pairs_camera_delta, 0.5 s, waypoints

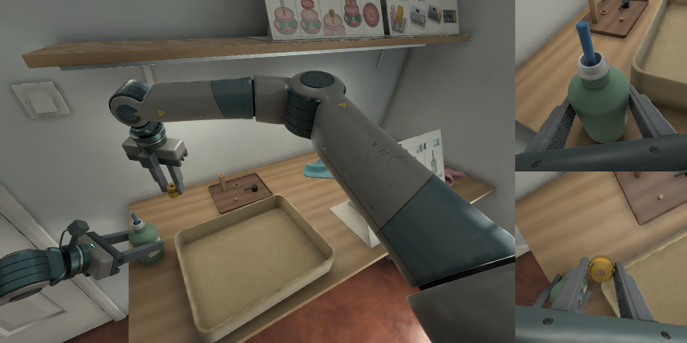R -241 46 589, -2 69 73, 99 14 -10, 38. L -318 198 609, 42 5 91, 86 30 -41, 71. Head -14 36. Camera 586, 0 -81 -59

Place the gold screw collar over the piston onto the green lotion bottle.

R: position x=-80 y=+38 z=-71 rotation rx=-4.4 ry=+1.2 rz=-1.4 grip=-6 | L: position x=+0 y=+0 z=+1 rotation rx=-0.1 ry=+0.0 rz=+0.0 grip=-11 | head pan=+0.2 tilt=+0.0
